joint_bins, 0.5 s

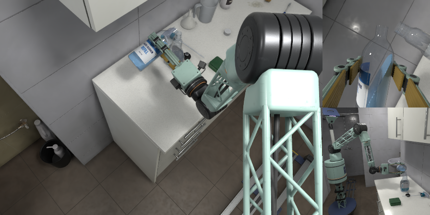R joints 46 64 105 -38 -81 76, 875 -587 226, 99 -16 0, -5 -35 -94, 78. Torso joints 275. Camera 399 -83 1001, 30 -35 -89, -71 -71 5

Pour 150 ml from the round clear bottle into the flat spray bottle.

128 128 128 128 128 140 107 128
